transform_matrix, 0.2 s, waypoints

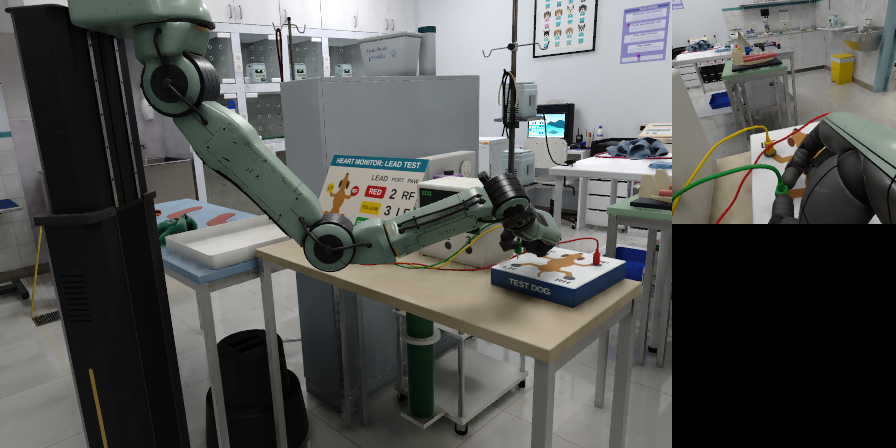R 753 194 91, -16 63 -76, 97 25 1, 1, tips 23 41 128, 25 68 131, 8 55 75, -14 52 67. Base. Camera 447 -919 436, -10 97 -24, 99 9 -6
matrix: -0.197 0.968 -0.156 0.753 0.734 0.251 0.631 0.194 0.650 0.010 -0.760 0.091; gripper: 0.001; thumb: 0.023 0.041 0.128; index: 0.025 0.068 0.131; middle: 0.008 0.055 0.075; ring: -0.014 0.052 0.067
base: 0.000 0.000 0.000

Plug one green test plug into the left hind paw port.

matrix: -0.186 0.968 -0.169 0.751 0.742 0.251 0.622 0.199 0.644 -0.010 -0.765 0.073; gripper: 0.000; thumb: 0.024 0.050 0.124; index: 0.026 0.059 0.126; ring: -0.013 0.052 0.067
base: 0.000 0.000 -0.001
